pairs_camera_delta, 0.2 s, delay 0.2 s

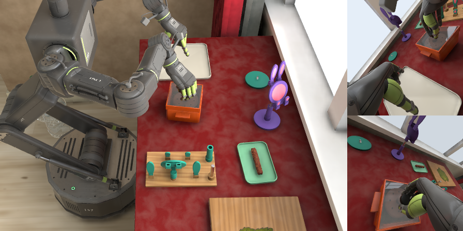R 41 -90 1448, -3 60 80, 83 46 -32, 20, tips 15 29 124, 21 66 125, 4 63 124, -13 61 121, -27 62 109. L 8 -270 1581, 0 65 76, -90 -33 29, 70, tips 15 12 123, 15 -102 125, 6 -44 74, -10 -40 66, -21 -39 60. Base. Camera 1142, 0 -65 -76

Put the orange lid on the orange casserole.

R: position x=-1 y=+0 z=+0 rotation rx=-0.1 ry=-0.4 rz=+0.3 grip=+5 thumb thumb_x=+0 thumb_y=-3 thumb_z=+0 index index_x=+0 index_y=+3 index_z=+0 middle middle_x=+0 middle_y=+3 middle_z=+0 ring ring_x=+0 ring_y=+4 ring_z=+0 little little_x=+0 little_y=+3 little_z=+0 | L: position x=+0 y=+0 z=+0 thumb thumb_x=+0 thumb_y=-1 thumb_z=+0 index index_x=+0 index_y=-3 index_z=-1 middle middle_x=+0 middle_y=+0 middle_z=+0 ring ring_x=+0 ring_y=+0 ring_z=+0 little little_x=+1 little_y=+0 little_z=+0 | base forward=+0 left=+0 turn_left=+0.0
